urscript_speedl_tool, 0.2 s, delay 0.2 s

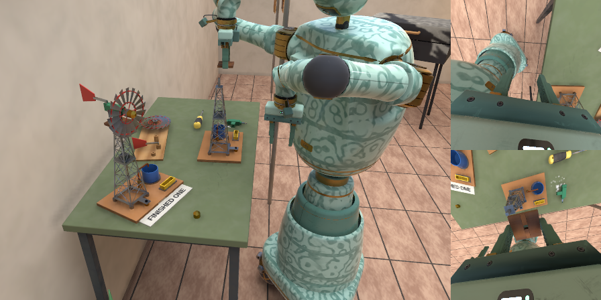R 4 370 1238, 0 100 1, 9 -1 100, 55. L 179 538 962, 0 100 -2, -96 0 28, 50. Base. Camera 729, 0 51 86, 100 0 0

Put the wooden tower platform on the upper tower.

speedl(in_tool([-0.003, -0.048, 0.058, 0.00, 0.00, 0.00]), a=5) # right
rq_move(151) # right
speedl(in_tool([0.000, 0.000, 0.000, 0.00, 0.00, 0.00]), a=5) # left
rq_move(140) # left
set_base([0.000, 0.000, 0.00])
